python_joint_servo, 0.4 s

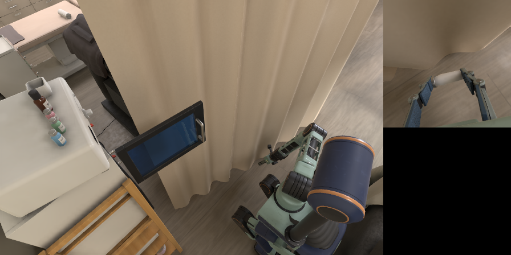R joints 77 92 20 92 8 -14 -70, 331 -358 191, 33 -10 -94, -31 -95 -1, 73. Torso joints 55. Camera 12 549 1835, 48 -37 -80, -70 -71 -9
arm.servo_j([1.351, 1.608, 0.349, 1.610, 0.143, -0.250, -1.219])
arm.gripper.move(0.073)
torso.move(0.055)

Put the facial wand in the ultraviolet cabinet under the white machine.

arm.servo_j([1.351, 1.597, 0.348, 1.621, 0.143, -0.252, -1.216])
arm.gripper.move(0.064)
torso.move(0.096)
